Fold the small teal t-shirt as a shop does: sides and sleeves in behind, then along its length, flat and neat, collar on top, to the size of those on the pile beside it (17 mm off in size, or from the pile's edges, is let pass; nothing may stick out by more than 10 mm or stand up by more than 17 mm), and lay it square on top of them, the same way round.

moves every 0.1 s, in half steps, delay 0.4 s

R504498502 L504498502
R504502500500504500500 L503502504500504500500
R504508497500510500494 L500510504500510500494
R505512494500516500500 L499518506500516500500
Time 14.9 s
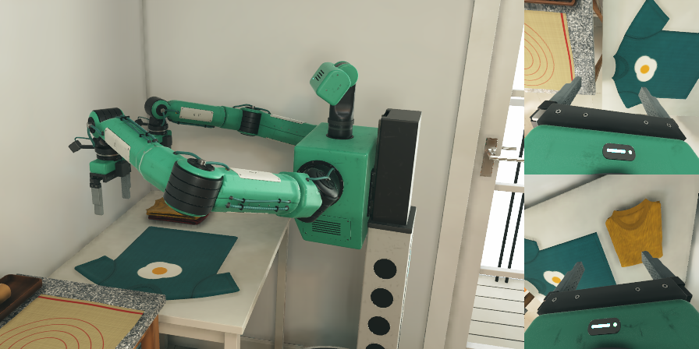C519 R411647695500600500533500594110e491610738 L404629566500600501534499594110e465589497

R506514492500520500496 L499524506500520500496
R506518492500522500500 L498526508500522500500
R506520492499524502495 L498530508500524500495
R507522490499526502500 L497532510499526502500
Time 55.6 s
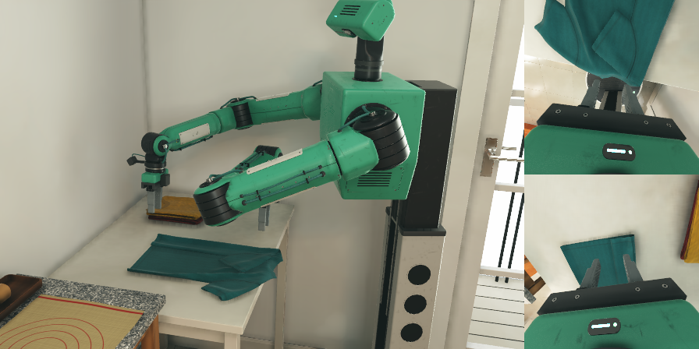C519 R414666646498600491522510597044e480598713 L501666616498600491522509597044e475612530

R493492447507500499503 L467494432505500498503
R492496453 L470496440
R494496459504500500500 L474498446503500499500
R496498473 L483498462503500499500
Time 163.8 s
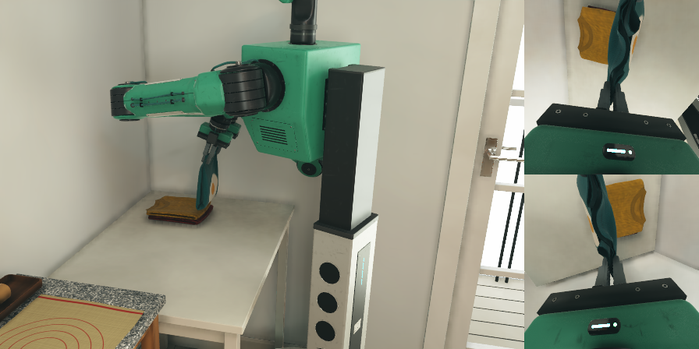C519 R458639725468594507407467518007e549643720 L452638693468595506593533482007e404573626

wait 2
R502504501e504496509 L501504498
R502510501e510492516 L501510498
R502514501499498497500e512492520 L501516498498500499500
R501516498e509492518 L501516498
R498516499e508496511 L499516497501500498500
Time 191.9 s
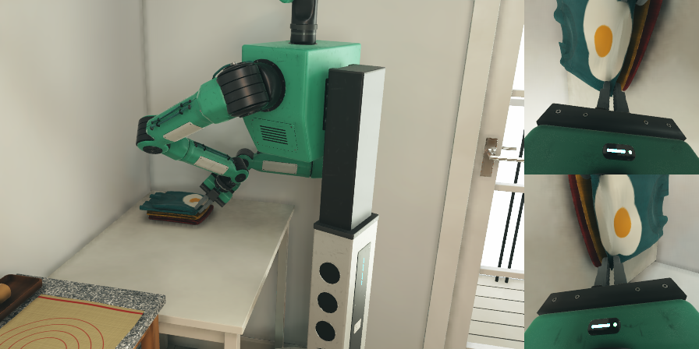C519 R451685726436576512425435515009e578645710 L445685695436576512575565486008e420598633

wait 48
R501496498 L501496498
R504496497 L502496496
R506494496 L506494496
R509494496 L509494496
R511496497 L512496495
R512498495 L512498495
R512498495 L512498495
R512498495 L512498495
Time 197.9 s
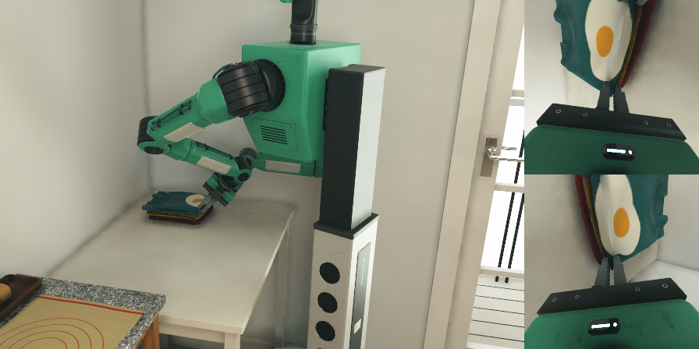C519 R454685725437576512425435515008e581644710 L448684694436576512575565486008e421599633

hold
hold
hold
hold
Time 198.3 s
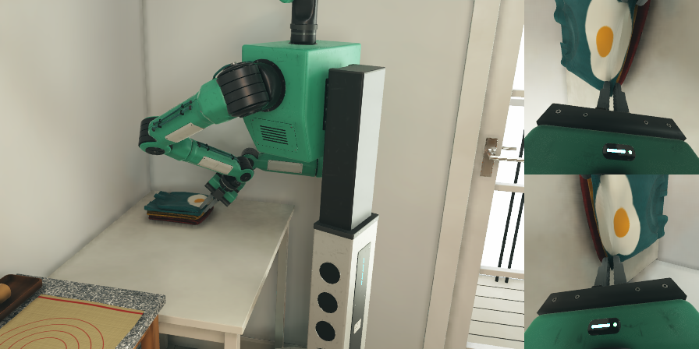C519 R456685725437576512425435515008e583644710 L449684694436576512575565486008e421599633

R504498497 L504498497
R506498496 L506498496
R506500496 L509500496
R506500496
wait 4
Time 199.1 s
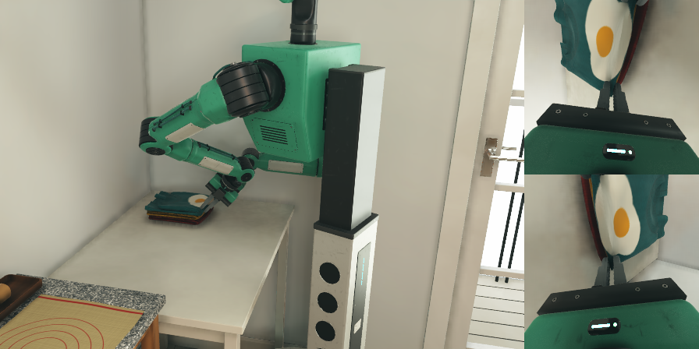C519 R456685725437576512425435515008e583644710 L450684694436576512575565486008e422600634

R498496499501500498512 L499496497500500500512
R494492499501500498522 L495494497500500500522
R492490498 L494490499
R495490497500500500506 L496490500501500498506
R502488496e500502496 L501488498e495488504
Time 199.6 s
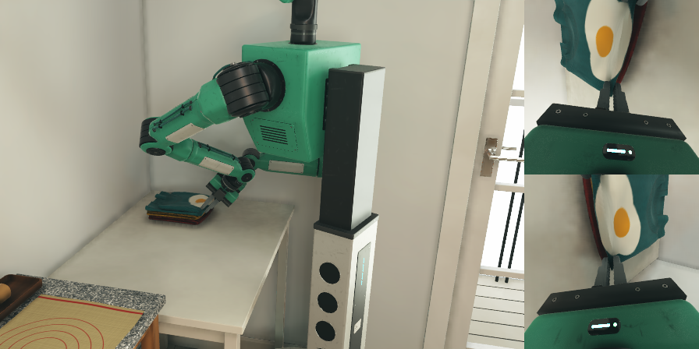C519 R457685725437576512425436515010e584644710 L451684694436576512575565486010e422600634

R508484497 L506486496
R512480495499500497500 L511480497499500497500
R509476496499500493500 L510478494497500492500
R501476498499500488500 L500476496497500489500
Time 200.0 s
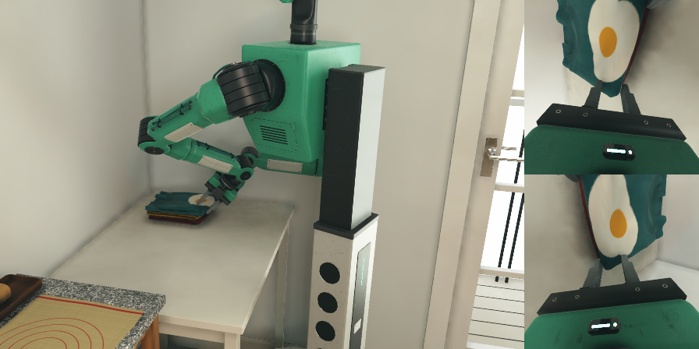C519 R456683725437577512425436515036e582644710 L450682694437577512575564486036e420598633

R491474500498500486497 L493476496498500486497
R486472502497500483500 L483472498497500483500
R480468503497500480500 L480470499497500480500
R475468505495500475500 L476470499495500475500
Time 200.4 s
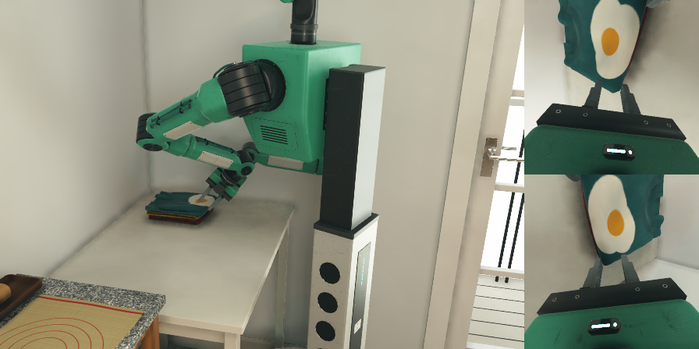C519 R457679725441580512422440515036e582644712 L451678693441580511578560485036e418596633

R472470506494500472497 L471474499496500473500
R466476505494500472500 L466480501496500473500
R462482505496500473500 L462484501494500472496
R459486506496498473500 L458486503494500472500
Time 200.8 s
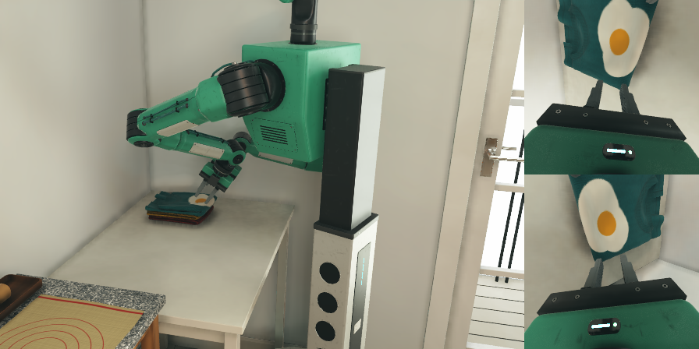C519 R453673726453588509414452517033e570644717 L447672693453588509586548483033e411591627

R456488507494498472500e396484510 L454488506497498471496e475484465
R454488510496500473500 L454490506496498473500
R453490508496500473496 L453492505495500475500
R456492507497500476500 L456494507497500476500
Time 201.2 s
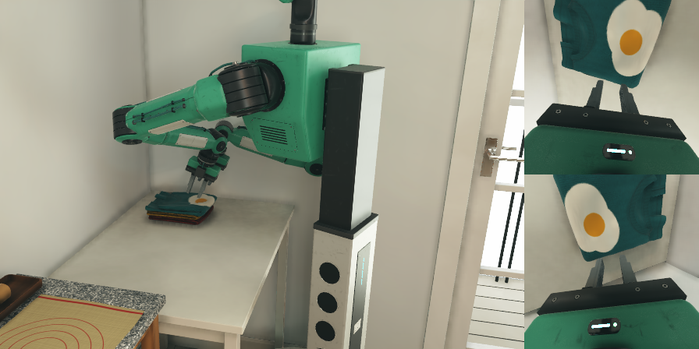C519 R445669728471596506406471518030e550642722 L439669694471596505594529481029e404587618

R459494506497500480500 L459494506497500479500
R463494506497500483500 L466496505497500483500
R470496505497500487500 L471498503497500487497
R484496501499500493500 L486498502499500493497
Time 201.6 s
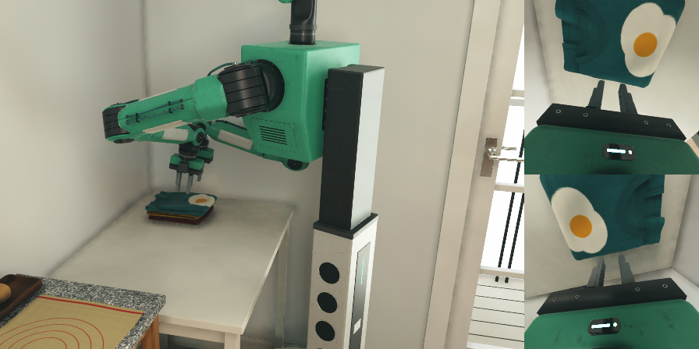C519 R435668730490600502402490519026e530637724 L429667696490599502598510481028e401586612

R497498501
L503498499
hold
hold
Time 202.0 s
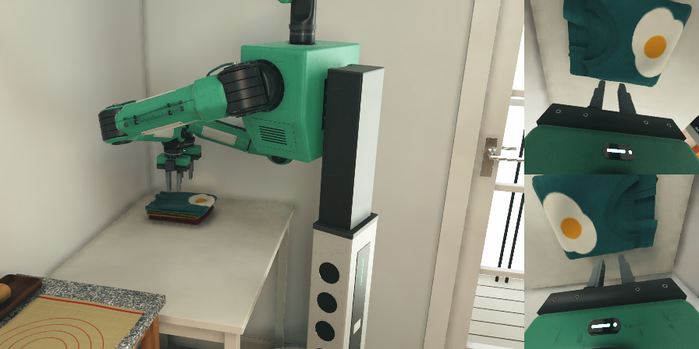C519 R429668731500600500402500519026e521632724 L423667697500600500598500481025e400586611

hold
R501498498
hold
R503498499
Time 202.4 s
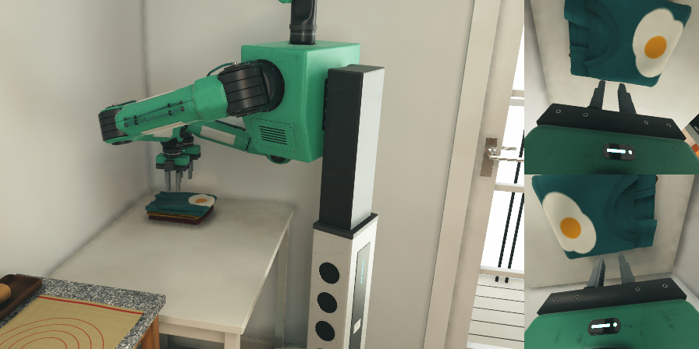C519 R429667732500600500402500519026e519632724 L423667697500600500598500481025e400586610

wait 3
R491516500 L491516500
R481536502 L480536503
R477554502 L478554504
R479560503 L478560504e517526515
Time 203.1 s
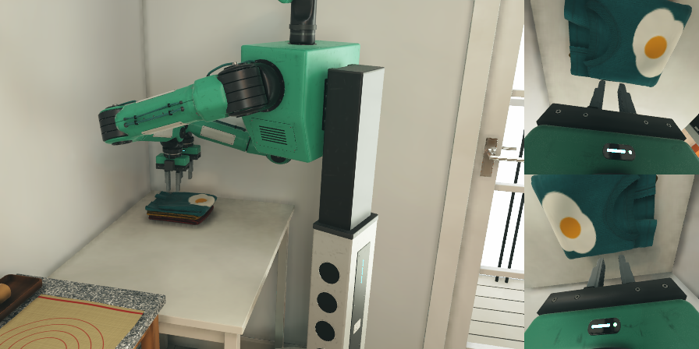C519 R429668732500600500402500519026e520632724 L422667697500600500598500481025e400586610

R486558502 L486558502e517524515
R493546501 L493546501
R498526499 L498526499
hold
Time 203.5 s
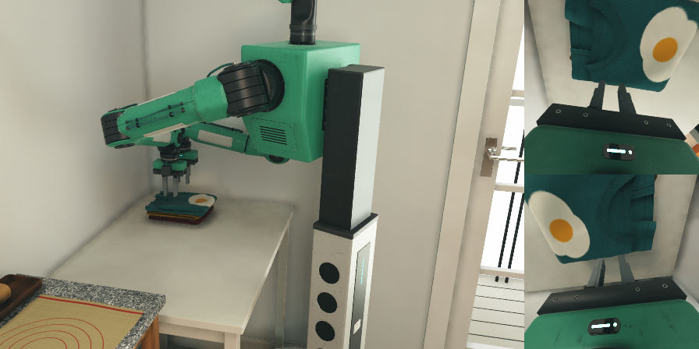C519 R425676732500600500402500519026e516632722 L419676698500600500598500481025e402591612

hold
hold
hold
R501500498 L501500498
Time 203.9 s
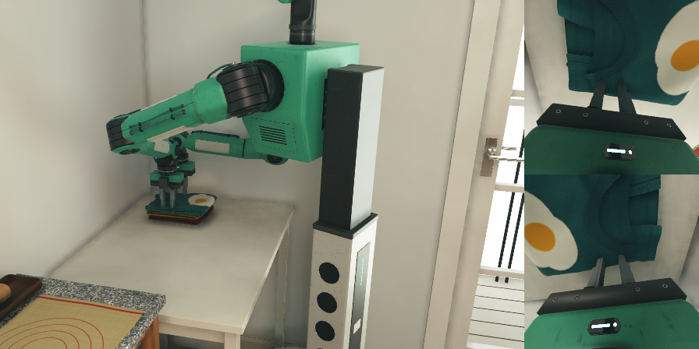C519 R424685733500600500402500519026e516632720 L417684699500600500598500481025e404594613

R501502498
L503500499
L503500499
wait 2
L501498498
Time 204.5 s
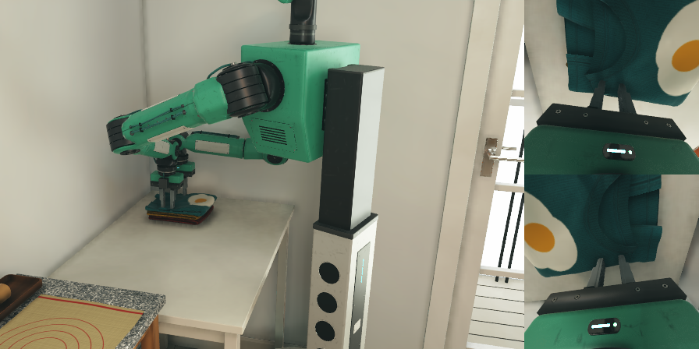C519 R424685733500600500402500519026e516632720 L417684699500600500598500481025e404594613

hold
L501500498
R503500499
hold
R501500498
L501500498
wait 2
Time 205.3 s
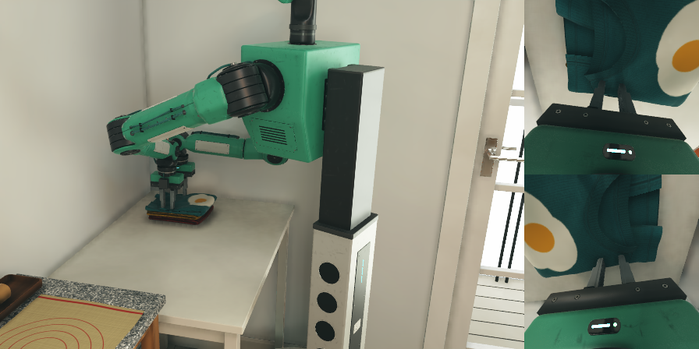C519 R424685733500600500402500519026e516632720 L417685699500600500598500481025e404594613

R503500499
R503502499
hold
hold
R501500498
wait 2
